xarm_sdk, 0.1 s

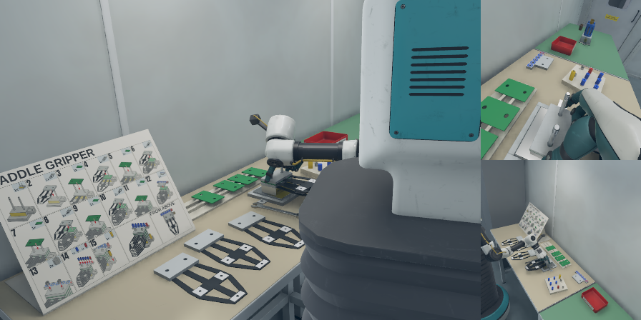R 383 -565 920, 38 -13 -91, -33 -95 0, 63, tips 15 -7 124, 15 98 125, 6 45 63, -10 43 56, -22 42 51. Base. Camera 5 599 1394, 37 -87 -33, -93 -37 -7
arm.set_servo_cartesian([382.7, -565.2, 919.7, -179.7, -23.9, -19.2])
arm.set_gripper_position(560)
arm.move_thumb(14.9, -6.9, 124.4)
arm.move_index(14.5, 98.0, 125.3)
arm.move_middle(6.1, 44.6, 62.6)
arm.move_ring(-9.9, 42.9, 55.8)
arm.move_little(-22.0, 41.8, 51.0)
base.move(0.0, 0.0, 0.0)

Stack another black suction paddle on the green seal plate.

arm.set_servo_cartesian([383.0, -565.3, 951.1, -179.7, -23.8, -19.2])
arm.set_gripper_position(638)
arm.move_thumb(15.4, -12.6, 123.3)
arm.move_index(15.0, 106.7, 123.3)
arm.move_middle(6.1, 43.1, 68.6)
arm.move_ring(-9.9, 41.4, 59.8)
arm.move_little(-21.0, 39.3, 53.5)
base.move(-0.1, -0.1, 0.0)
